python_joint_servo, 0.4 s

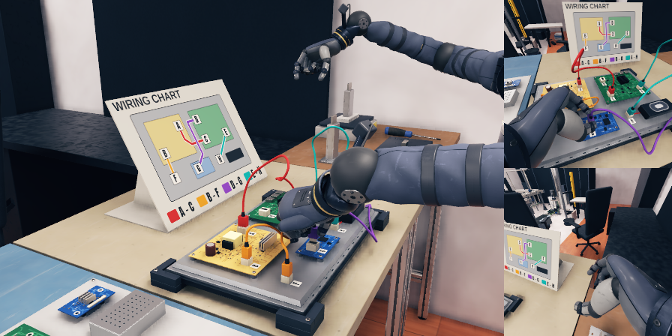R joints 96 68 -76 95 -86 59 -127, 603 -300 265, 11 60 -79, 98 -21 -2, 40, tips 15 9 124, 15 84 126, 7 44 74, -10 40 66, -22 39 59. L joints 97 87 -107 102 126 -43 -3, 483 348 83, -12 -57 -81, -98 19 1, 4, tips 15 -33 124, 16 -59 125, 7 -46 63, -10 -43 56, -22 -42 51. Torso joints 635. Camera 383 1068 425, 26 -91 -31, -96 -28 0
right.servo_j([1.668, 1.194, -1.318, 1.662, -1.505, 1.035, -2.213])
right.gripper.move(0.040)
right.move_thumb(0.015, 0.009, 0.124)
right.move_index(0.015, 0.084, 0.126)
right.move_middle(0.007, 0.044, 0.074)
right.move_ring(-0.010, 0.040, 0.066)
right.move_little(-0.022, 0.039, 0.059)
left.servo_j([1.688, 1.516, -1.864, 1.786, 2.196, -0.750, -0.045])
left.gripper.move(0.004)
left.move_thumb(0.015, -0.033, 0.124)
left.move_index(0.016, -0.059, 0.125)
left.move_middle(0.007, -0.046, 0.063)
left.move_ring(-0.010, -0.043, 0.056)
left.move_little(-0.022, -0.042, 0.051)
torso.move(0.635)

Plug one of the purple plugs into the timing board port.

right.servo_j([1.668, 1.193, -1.319, 1.661, -1.505, 1.035, -2.213])
right.move_index(0.015, 0.084, 0.125)
right.move_ring(-0.010, 0.040, 0.065)
right.move_little(-0.021, 0.039, 0.059)
left.servo_j([1.676, 1.509, -1.869, 1.777, 2.214, -0.743, -0.063])
left.gripper.move(0.000)
left.move_thumb(0.019, -0.056, 0.115)
left.move_index(0.020, -0.037, 0.116)
left.move_middle(0.006, -0.045, 0.064)
left.move_ring(-0.011, -0.043, 0.056)
left.move_little(-0.022, -0.042, 0.050)
